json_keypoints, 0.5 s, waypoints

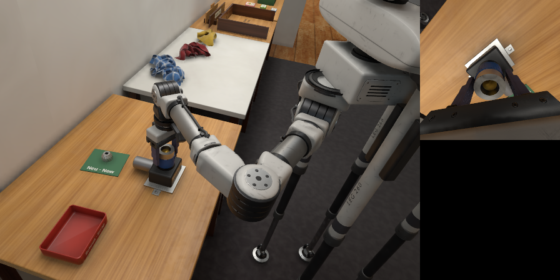R 658 -56 98, 1 0 -100, 74 67 0, 67. Base. Camera 661 617 718, -16 -76 -63, -99 12 10
{"arm": {"points": [657.4, -56.2, 217.7, 625.9, -85.6, 97.5, 690.5, -27.0, 97.9]}, "base": [0.0, 0.0, 0.000]}

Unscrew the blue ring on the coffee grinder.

{"arm": {"points": [657.3, -56.3, 217.6, 647.0, -72.4, 97.6, 669.0, -40.5, 97.7]}}
